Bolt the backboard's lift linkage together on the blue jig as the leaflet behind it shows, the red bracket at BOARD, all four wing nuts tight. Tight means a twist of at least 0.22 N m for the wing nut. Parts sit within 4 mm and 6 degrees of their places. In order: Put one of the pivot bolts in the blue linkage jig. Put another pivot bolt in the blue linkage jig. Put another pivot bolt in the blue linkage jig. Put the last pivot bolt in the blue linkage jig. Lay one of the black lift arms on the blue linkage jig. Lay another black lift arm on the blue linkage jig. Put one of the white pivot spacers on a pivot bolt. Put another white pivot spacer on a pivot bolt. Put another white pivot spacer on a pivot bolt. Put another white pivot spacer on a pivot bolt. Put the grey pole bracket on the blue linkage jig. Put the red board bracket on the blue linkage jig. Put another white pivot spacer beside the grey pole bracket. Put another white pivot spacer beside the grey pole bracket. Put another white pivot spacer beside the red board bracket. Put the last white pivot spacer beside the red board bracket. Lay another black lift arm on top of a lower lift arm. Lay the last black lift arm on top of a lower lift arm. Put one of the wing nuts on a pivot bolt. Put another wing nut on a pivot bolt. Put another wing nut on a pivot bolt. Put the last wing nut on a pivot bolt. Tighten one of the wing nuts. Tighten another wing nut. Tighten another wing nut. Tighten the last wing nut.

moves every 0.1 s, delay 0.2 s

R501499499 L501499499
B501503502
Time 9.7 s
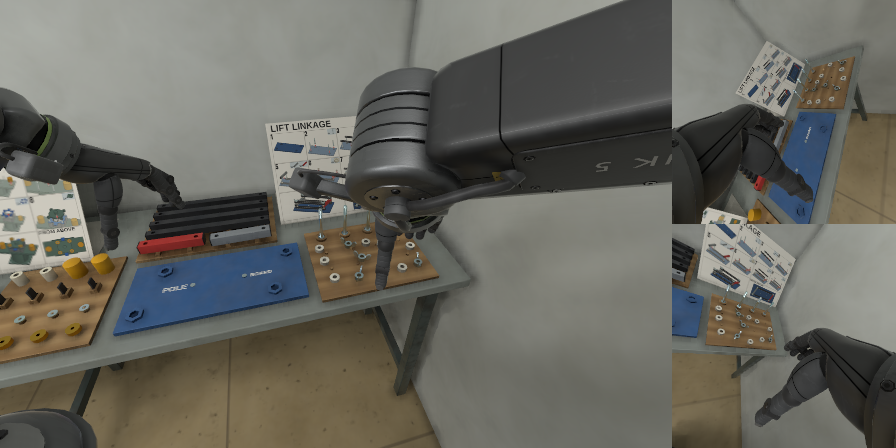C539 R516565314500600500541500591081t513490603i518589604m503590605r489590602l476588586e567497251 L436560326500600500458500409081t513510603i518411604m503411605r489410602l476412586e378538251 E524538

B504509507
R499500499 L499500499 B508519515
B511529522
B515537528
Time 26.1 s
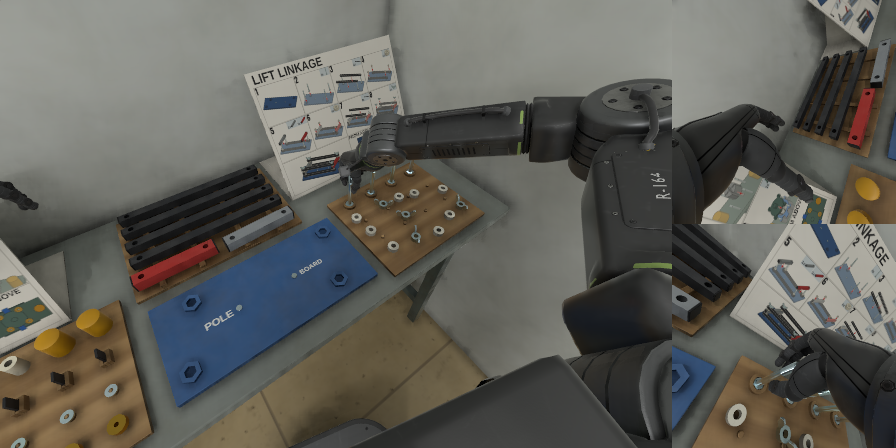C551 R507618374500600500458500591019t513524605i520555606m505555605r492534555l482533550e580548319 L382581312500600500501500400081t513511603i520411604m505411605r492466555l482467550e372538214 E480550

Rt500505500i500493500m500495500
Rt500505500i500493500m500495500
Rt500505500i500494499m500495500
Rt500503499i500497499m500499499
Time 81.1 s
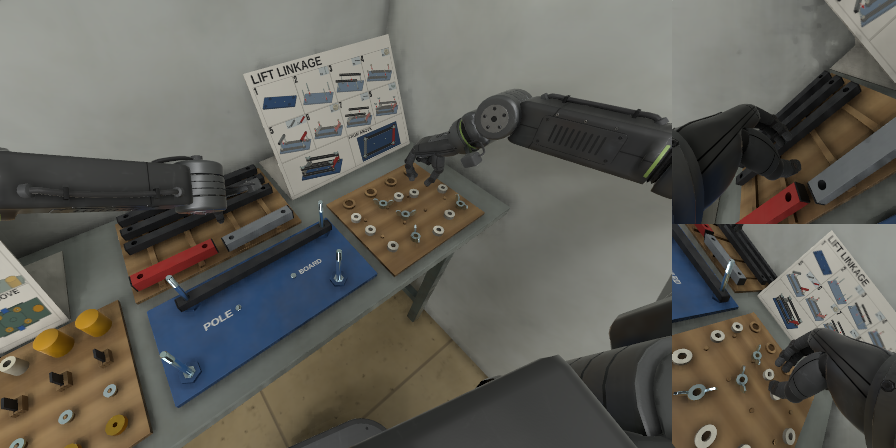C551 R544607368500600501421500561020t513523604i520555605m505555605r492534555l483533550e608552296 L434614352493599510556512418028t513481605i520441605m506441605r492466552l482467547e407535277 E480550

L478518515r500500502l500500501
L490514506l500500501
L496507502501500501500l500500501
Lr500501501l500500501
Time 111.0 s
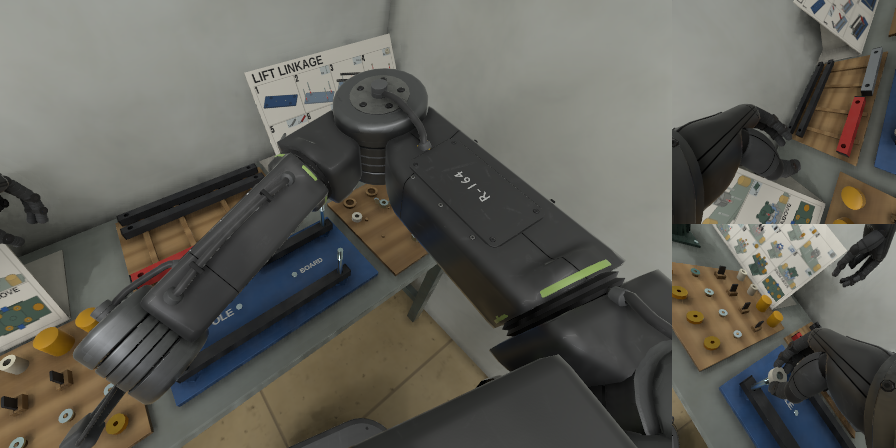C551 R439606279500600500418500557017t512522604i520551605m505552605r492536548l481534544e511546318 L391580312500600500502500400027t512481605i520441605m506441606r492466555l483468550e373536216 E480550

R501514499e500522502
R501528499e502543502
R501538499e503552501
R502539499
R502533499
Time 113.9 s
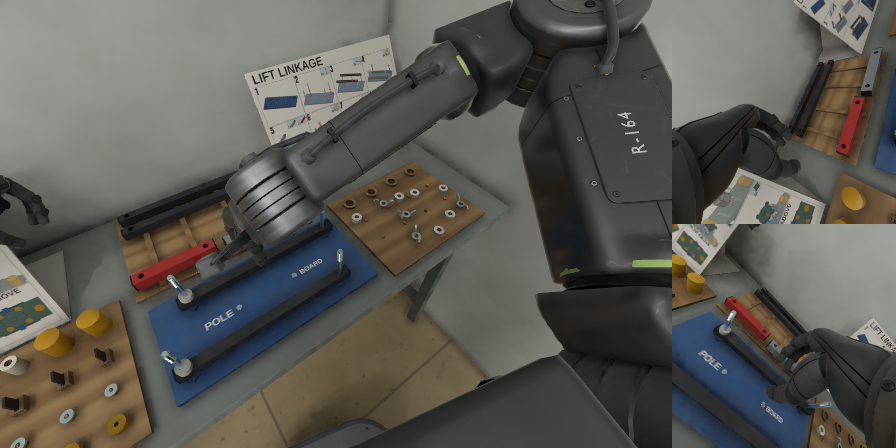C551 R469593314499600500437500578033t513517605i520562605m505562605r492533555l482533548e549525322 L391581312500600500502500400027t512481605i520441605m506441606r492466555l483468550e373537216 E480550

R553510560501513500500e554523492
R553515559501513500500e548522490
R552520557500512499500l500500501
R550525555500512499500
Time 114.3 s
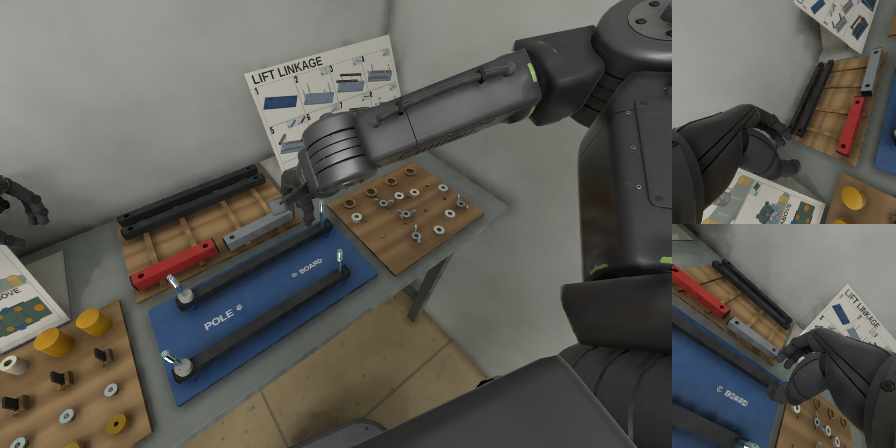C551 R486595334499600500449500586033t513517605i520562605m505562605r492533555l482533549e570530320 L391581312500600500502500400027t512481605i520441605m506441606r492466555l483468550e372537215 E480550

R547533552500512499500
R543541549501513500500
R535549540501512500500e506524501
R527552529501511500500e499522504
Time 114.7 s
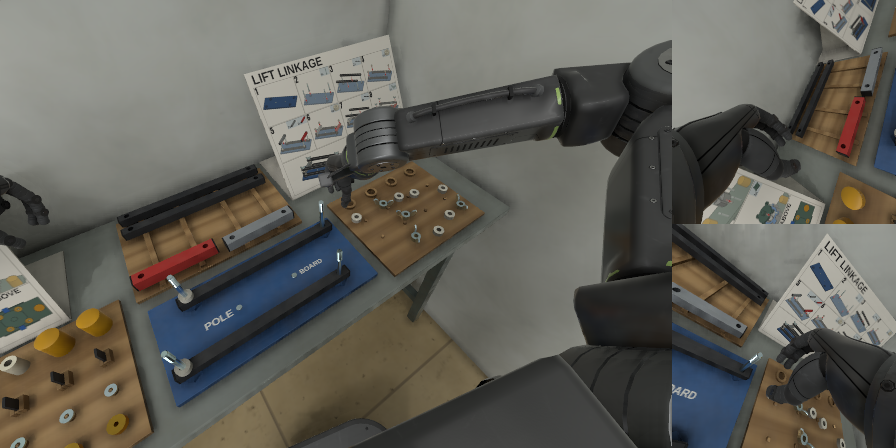C551 R502604353500600499461501592033t513517605i520562605m505562605r492533555l482533550e583538316 L391581312500600500502500400027t512481605i520441605m506441606r492466555l483468550e372537216 E480550

R516546516501508500500
R508536507501505500500
R503522502
R501510500
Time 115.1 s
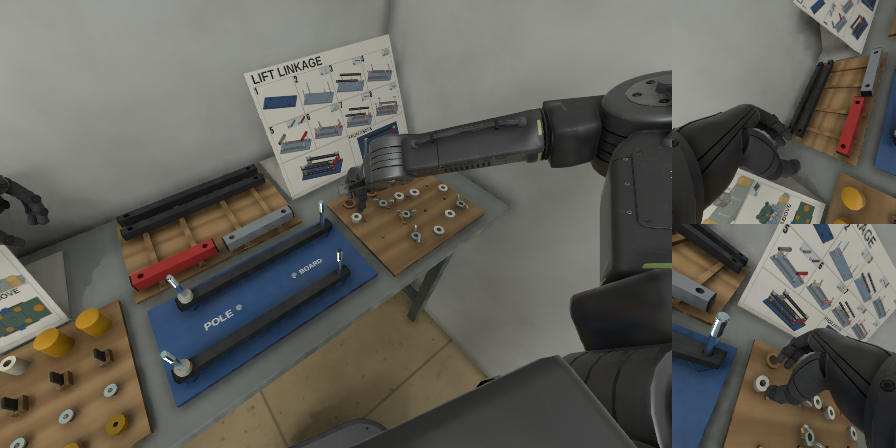C551 R510619362499600499471501596033t513517605i520562605m505562605r492533555l482533550e584545317 L391581312500600500502500400027t512481605i520441605m506441606r492466555l483468550e372537215 E480550

hold
hold
hold
hold
hold
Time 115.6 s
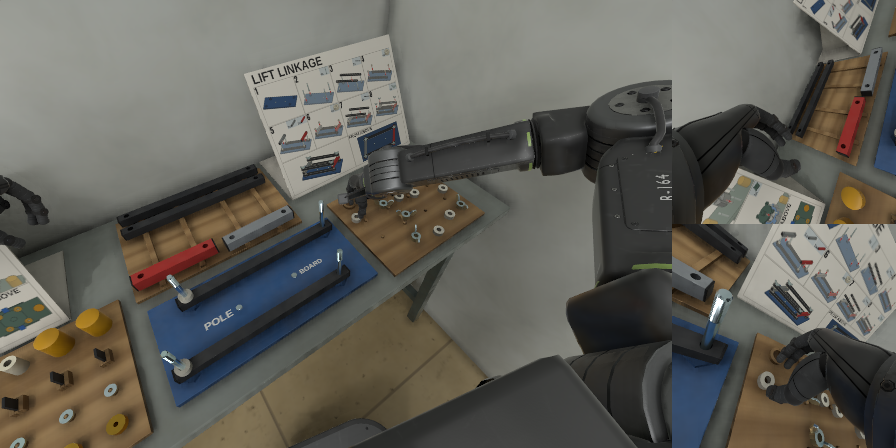C551 R511624363500600500473500596033t513517605i520562605m505562605r492533555l482533550e583548318 L391581312500600500502500400027t512481605i520441605m506441606r492466555l483468550e372537215 E480550

R500499499
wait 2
R500505499
R500511499
R500515499
R500515499
R500513499
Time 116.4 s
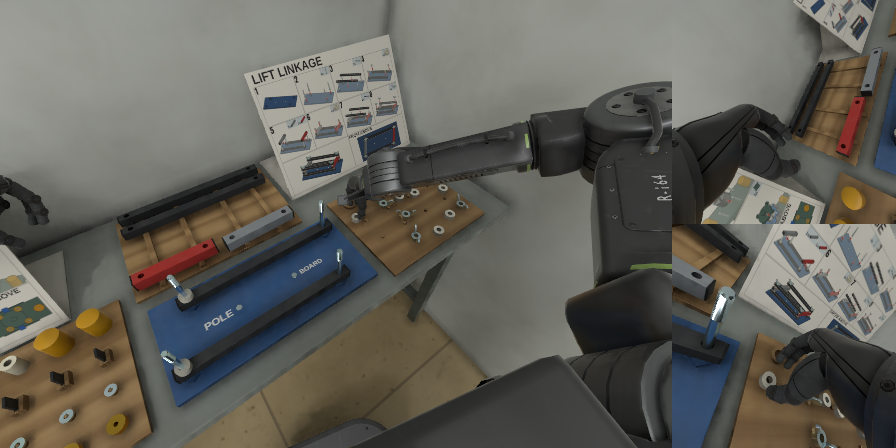C551 R511626363500600500473500596033t513517605i520562605m505562605r492533555l482533550e583549318 L391581312500600500502500400027t512481605i520441605m506441606r492466555l483468550e372537215 E480550

R500510499
R500506499
hold
hold
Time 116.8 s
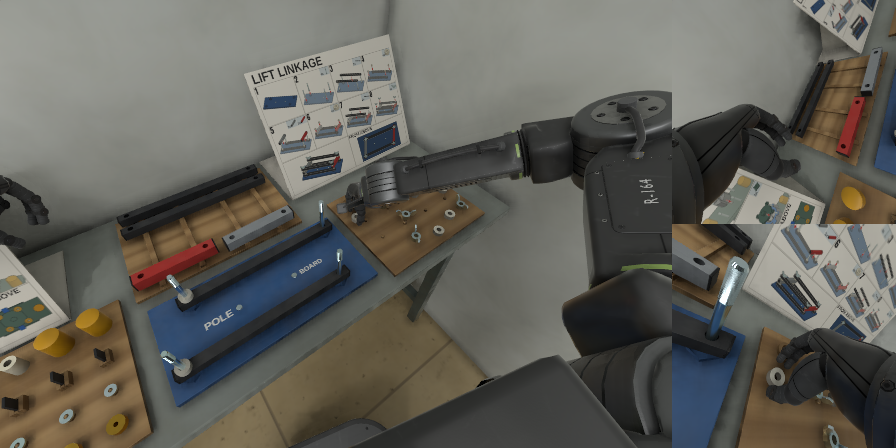C551 R511631363500600500473500596033t513517605i520562605m505562605r492533555l482533550e581552319 L391581312500600500502500400027t512481605i520441605m506441606r492466555l483468550e372537215 E480550

hold
R501500499t500504500i500497500m501497500
Rt500506500i500494500m501495500
Rm500495500
Rt500506500i500494500m500495500
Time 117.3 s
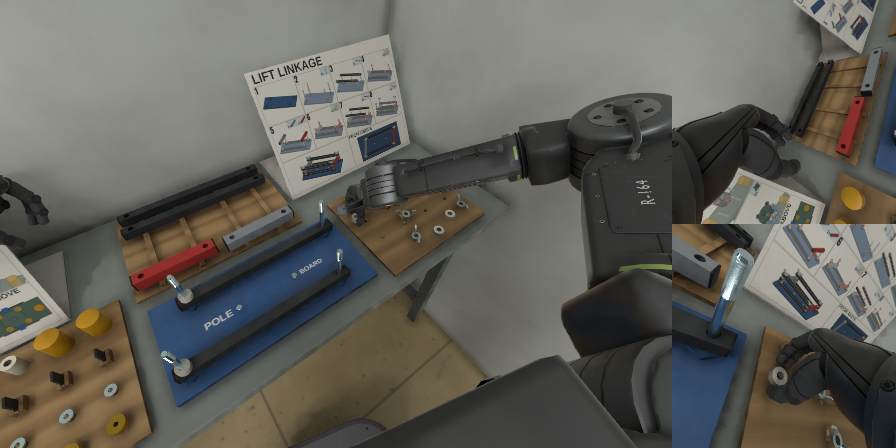C551 R511631363500600500473500596032t513517605i520562605m505561605r492533555l482533550e581552319 L391581312500600500502500400027t512481605i520441605m506441606r492466555l483468550e372537215 E480550

Rt500505500i500494500m500495500
Rt500505500i500494500m500495500
Rt500501500i500494500m500499500
Rt500504499i499498499m500498499
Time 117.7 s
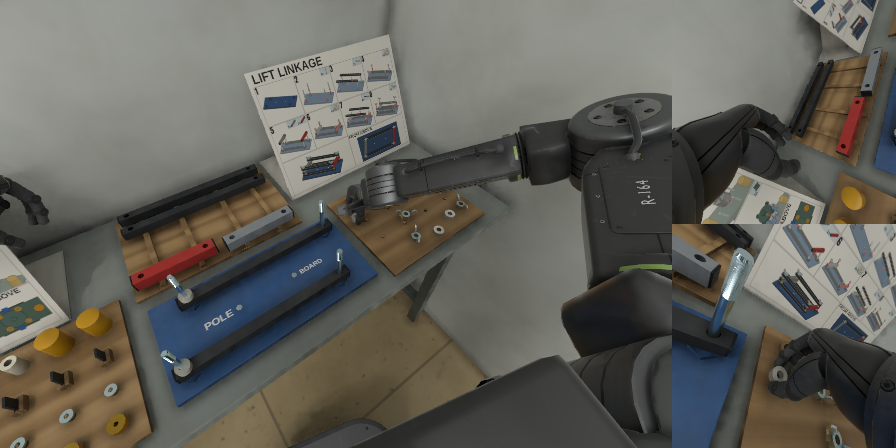C551 R511631363500600500473500596019t513523605i520553606m506555606r492533555l482533550e581552319 L391581312500600500502500400027t512481605i520441605m506441606r492466555l483468550e372537216 E480550

Rt500509498i499497499m500496499l501500499
Rt501514496i499496498m500494498r500500498l501500498
Ri499495498
Rt501513496i499494498m499494497r500500497l501500498
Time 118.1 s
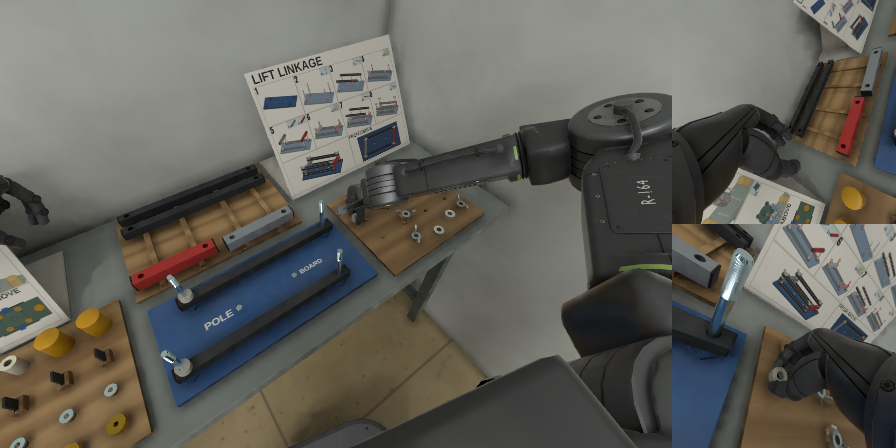C551 R511631363500600500473500596017t513523605i520552606m506554606r492533555l482533550e581552319 L391581312500600500502500400027t512481605i520441605m506441606r492466555l483468550e372537216 E480550

R500491499l500500498
R499475499500499500500r500500498e503485498
R494457496500497500500r500500498l500500498e503477497
R487444492501494500500e503471496
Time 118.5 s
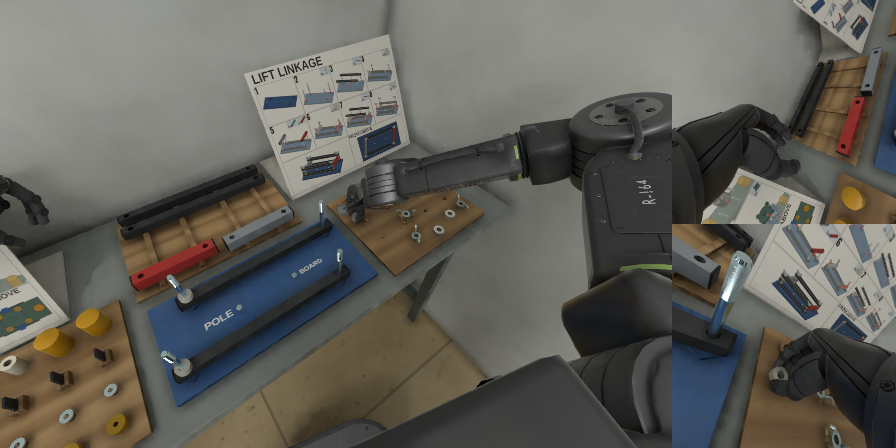C551 R511630363500600500473500596016t513524605i520552605m505554605r492533552l482533547e581552319 L391581312500600500502500400027t512481605i520441605m506441606r492466555l483468550e372537215 E480550

R478440486500492500500t500512497r500500498l500500498e496471498
R469441482500491500500
R462450479500492500500
R458462477500492499500r500501498l500501498
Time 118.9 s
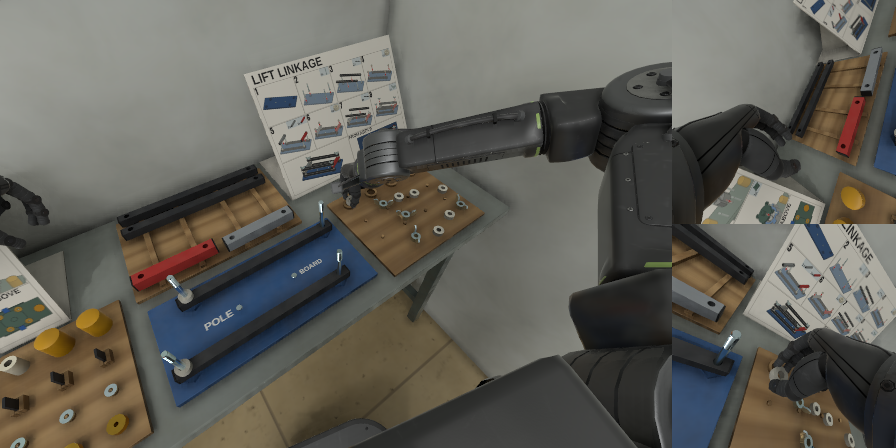C551 R507615361500600500468499595016t513525605i520551605m505554605r492533550l482533545e583544317 L391581312500600500502500400027t512481605i520441605m506441606r492466555l483468550e372537215 E480550

R464480479500494499500
R475498485499495500500
R487508492e488500505
Rr499501499l500501500
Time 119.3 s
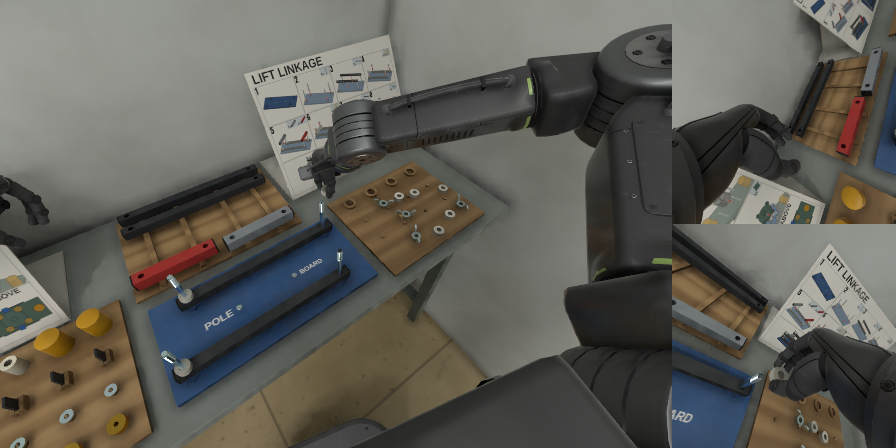C551 R493601353501600501459500591016t513524605i520551605m505554605r492534548l482534543e576537319 L391581312500600500502500400027t512481605i520441605m506441606r492466555l483468550e373537216 E480550

R500503498
hold
hold
Rr500501500
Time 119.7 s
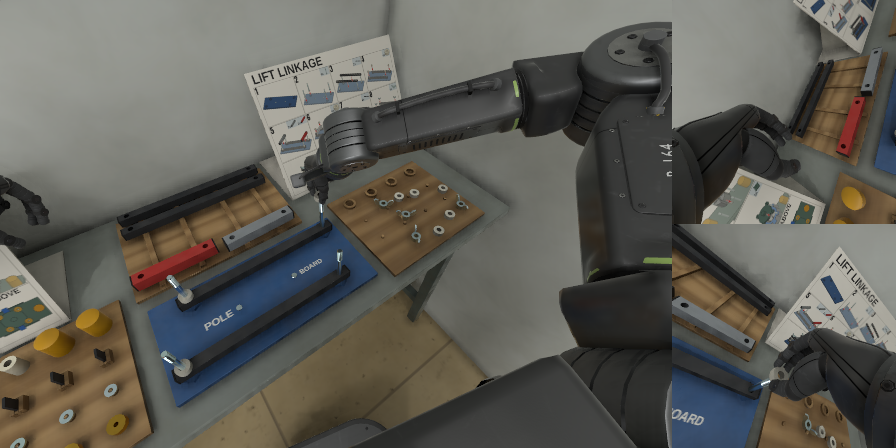C551 R490603352500600500457500590016t513524605i520551605m505554605r491535547l482535543e573537320 L391581312500600500502500400027t512481605i520441605m506441606r492466555l483468550e372537215 E480550

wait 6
R501502499501500500500
R501505499
R501507498
R501507499
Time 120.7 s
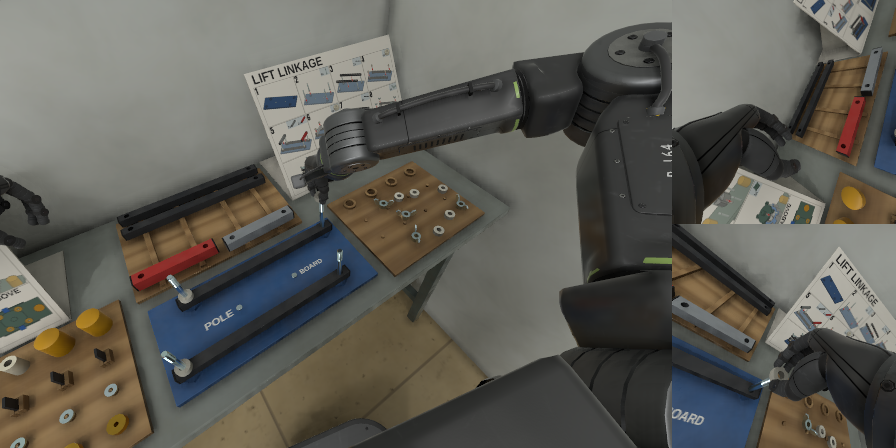C551 R491603352500600500457500591016t513524605i520551605m505554605r491536547l482535543e573537320 L391581312500600500502500400027t512481605i520441605m506441606r492466555l483468550e372537215 E480550

R501506499
R501506499
hold
hold
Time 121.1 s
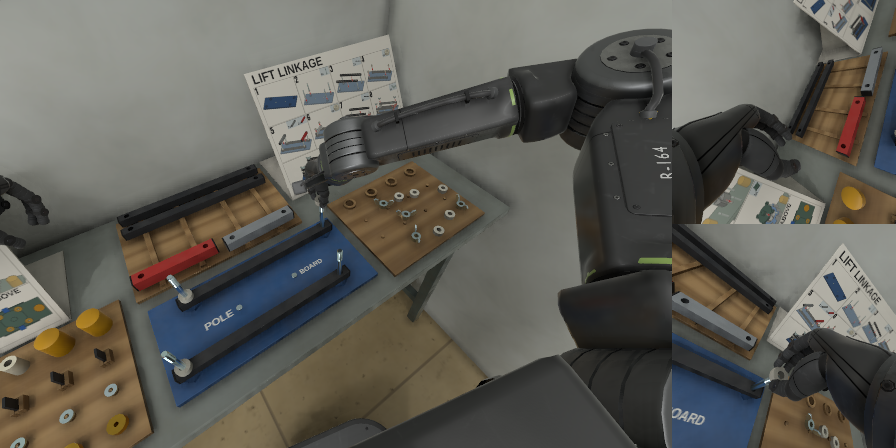C551 R491606352500600500457500590016t513524605i520551605m505554605r491536547l482535543e573538321 L391581312500600500502500400027t512481605i520441605m506441606r492466555l483468550e372537215 E480550

hold
hold
R501514500
R501528500
R501538499
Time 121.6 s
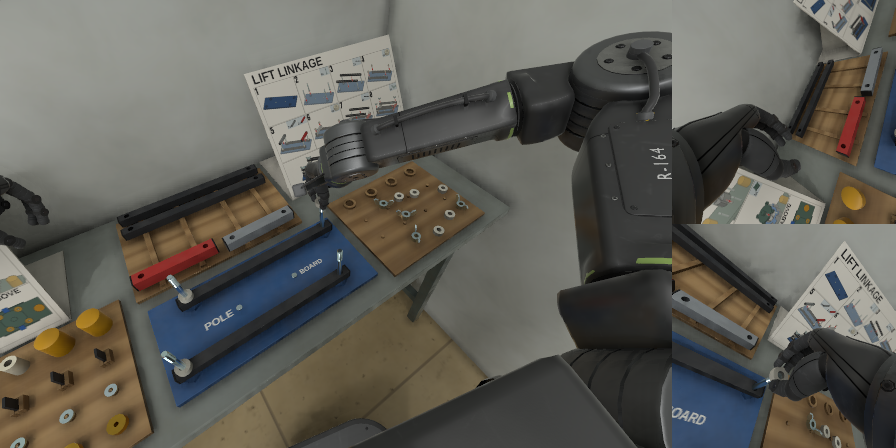C551 R491607352500600500457500591016t513524605i520551605m505554605r491536547l482535543e573539321 L391581312500600500502500400027t512481605i520441605m506441606r492466555l483468550e372537215 E480550

R501539499e493519505
R501532499
R501524499
R501514499t499512496
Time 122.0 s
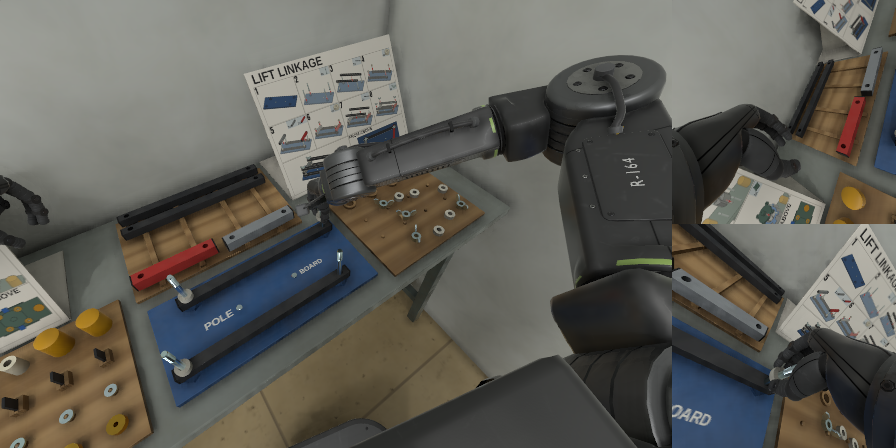C551 R491619352500600500458500591016t513524605i520551605m505554605r491536547l482535543e571544323 L391581312500600500502500400027t512481605i520441605m506441606r492466555l483468550e372536215 E480550

hold
hold
hold
hold
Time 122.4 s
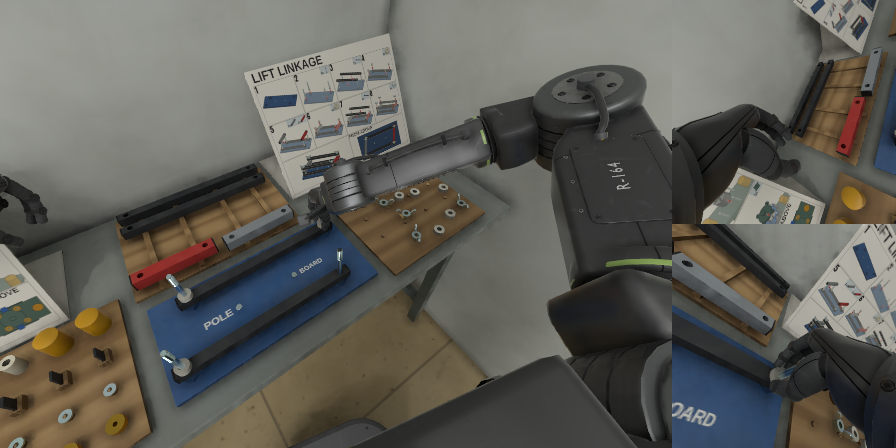C551 R491623352500600500457500591016t512525604i520551605m505554605r491536547l482535543e569547323 L391580312500600500502500400027t512481605i520441605m506441606r492466555l483468550e373537215 E480550

R501499499t500506499i499497499m500497499
R501498499t501500500i500501500m500499500
R501497499t500499500m500501500
R501494499t500499500i500502500m500502500
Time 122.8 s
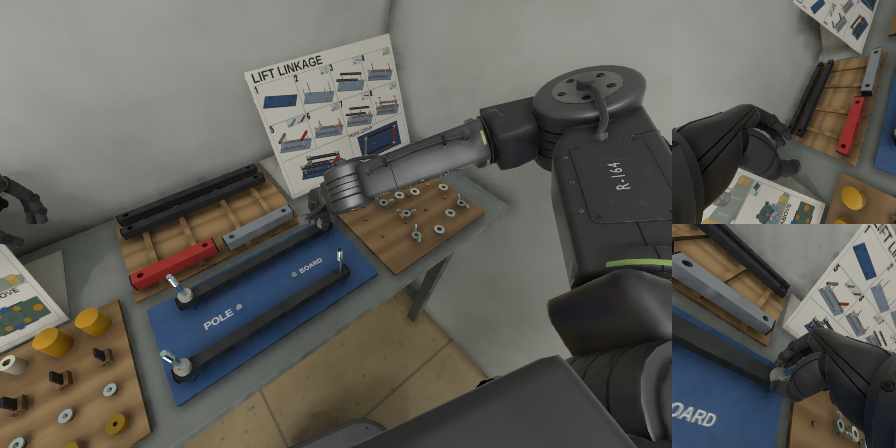C551 R491623352500600500457500591016t511524604i520551605m505554605r491536547l482535543e570547323 L391580312500600500502500400027t512481605i520441605m506441606r492466555l483468550e373536215 E480550

R501479499t500498500i500502500m500503500
R503462501t500498500i500503500m500503500
R513453507500497500500t500494500i500508500m500506500r500500501l500499502e518474490
R527455515500494500500t501495500i500508500m500504500r500498505
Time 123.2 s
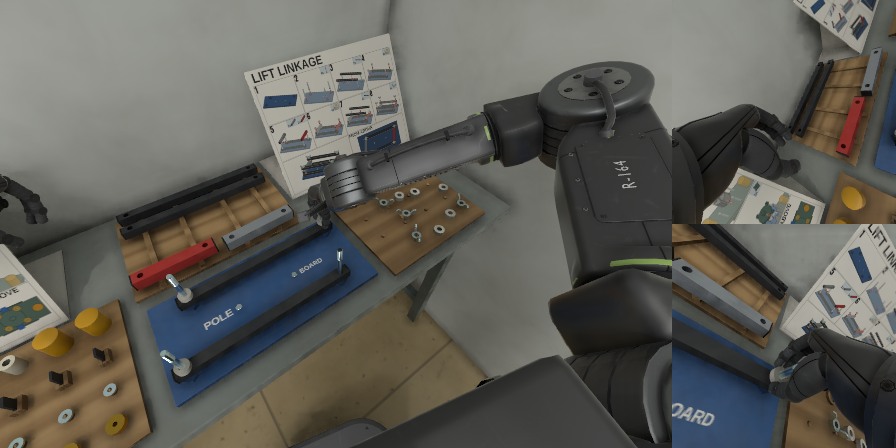C551 R491620352500600500458500591021t512522605i520554605m505557605r491536547l482535543e570546323 L391580312500600500502500400027t512481605i520441605m506441606r492466555l483468550e373536215 E480550

R544470525500491500500l501498504
R557487533500489500500r500499503l500499502
R564501538500488500500r500500502l501498503
R567509540500488500500r500500502
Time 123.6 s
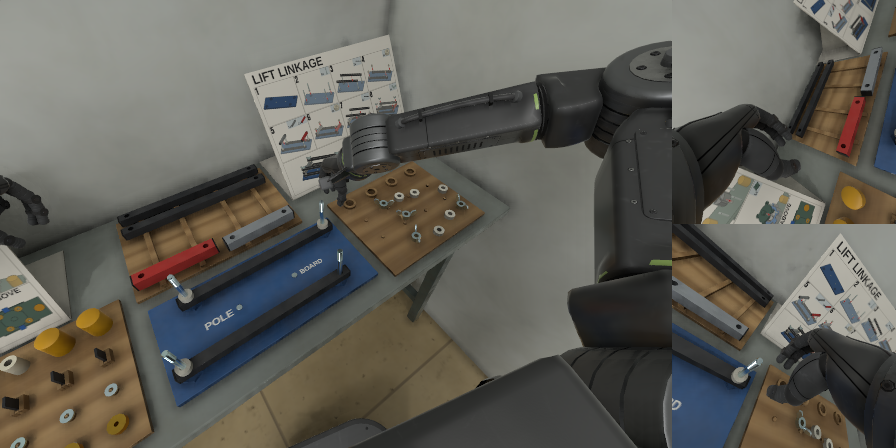C551 R498608356500600501453499588032t512517605i520561605m505561605r491534551l482534545e580539318 L391581312500600500502500400027t512481605i520441605m506441606r492466555l483468550e373537216 E480550

R566516539500488500500l501499502
R564521537501488500500r500500502
R557527534501488500500r500500502l500500501
R549531529501490499500
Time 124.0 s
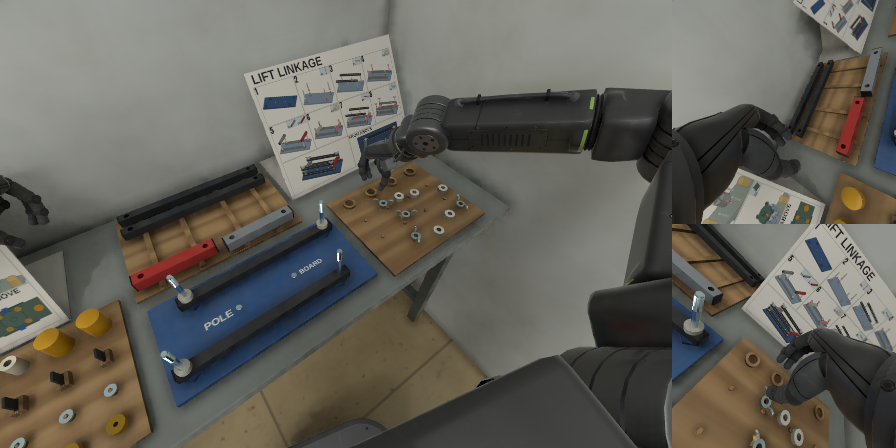C551 R520610369500600499441500580033t512517605i520562605m505561605r491534554l482532548e593543310 L391581312500600500502500400027t512481605i520441605m506441606r492466555l483468550e372537215 E480550

R533531519501492499500
R519527510501495499500l500501501
R508518503501497500500
hold
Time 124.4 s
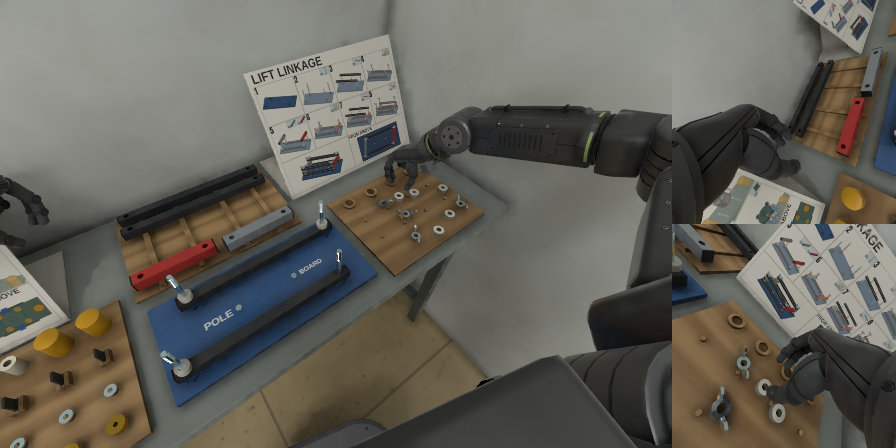C551 R537621380500600500430500572033t512517605i520562605m505561605r492534555l482532549e596550308 L391581312500600500502500400027t512481605i520441605m506441606r492466555l483468550e372537215 E480550

hold
hold
hold
R500506499
R500513498
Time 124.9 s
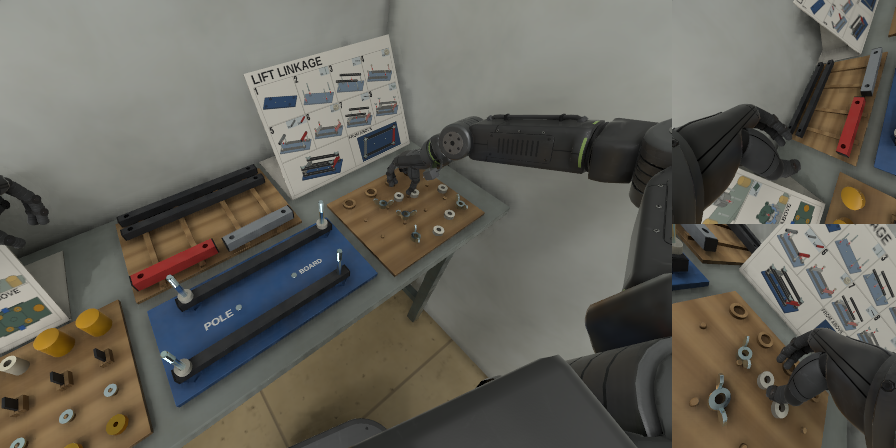C551 R539624381500600500429500571033t512517605i520562605m505561605r492534555l482533550e596552309 L391581312500600500502500400027t512481605i520441605m506441606r492466555l483468550e372537215 E480550

R500516498
R500515498
R500513499
R500510499
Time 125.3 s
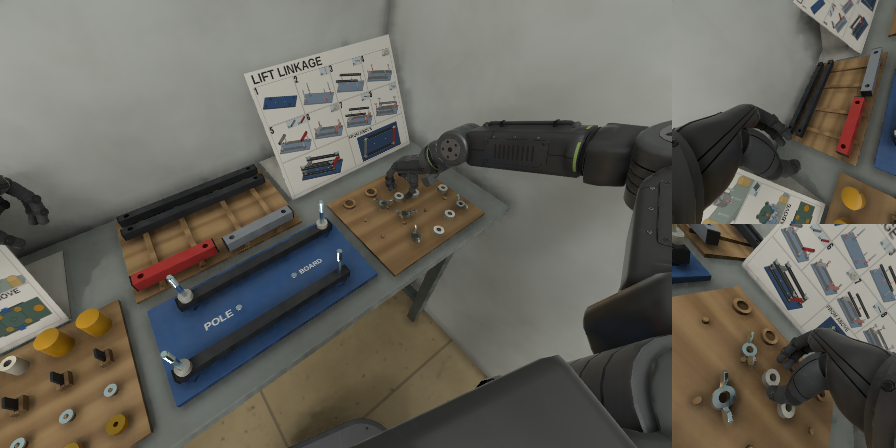C551 R539628380500600500429500571033t512517605i520562605m505561605r492534555l482533550e595553309 L391581312500600500502500400027t512481605i520441605m506441606r492466555l483468550e372537215 E480550

R500506499
hold
hold
R500489499
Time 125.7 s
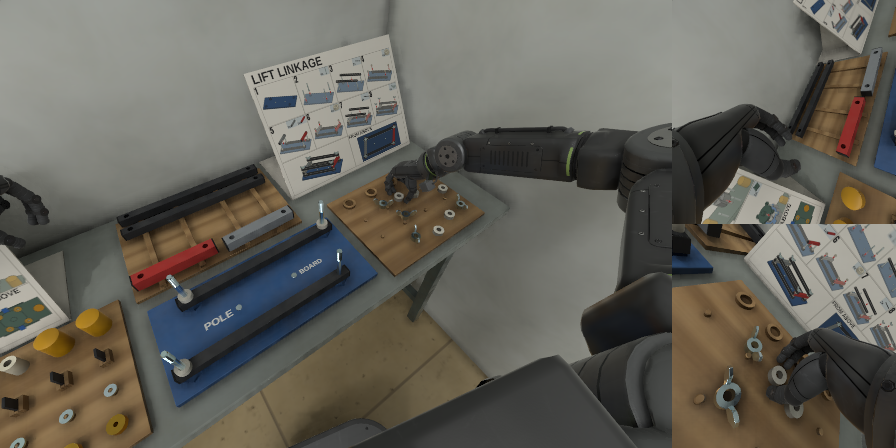C551 R539632381500600500429500571033t512516605i520562605m505561605r492534555l482533550e594555310 L391581312500600500502500400027t512481605i520441605m506441606r492466555l483468550e372537216 E480550

R500479499
R500476499
R501483498
R500491499
hold
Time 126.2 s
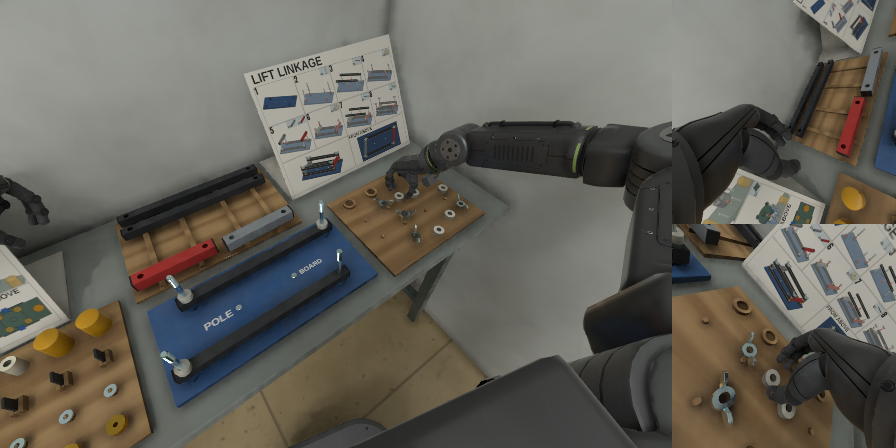C551 R538628380500600500429500571033t512516605i520562605m505561605r492534555l482533550e596553309 L391581312500600500502500400027t512481605i520441605m506441606r492466555l483468550e372537215 E480550

hold
hold
hold
R500504499
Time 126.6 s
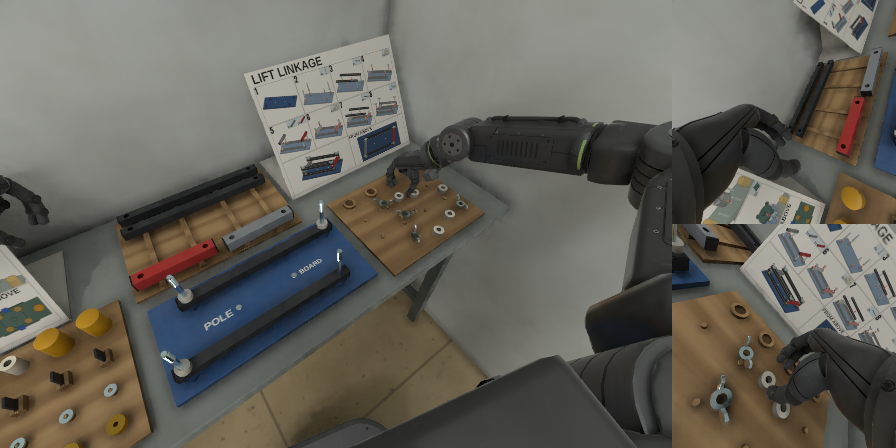C551 R538625381500600500429500571033t512516605i520562605m505561605r492534555l482533550e596553309 L391581312500600500502500400027t512481605i520441605m506441606r492466555l483468550e372537215 E480550

R500509500
R499513500e494502507
R499514500
R500512500
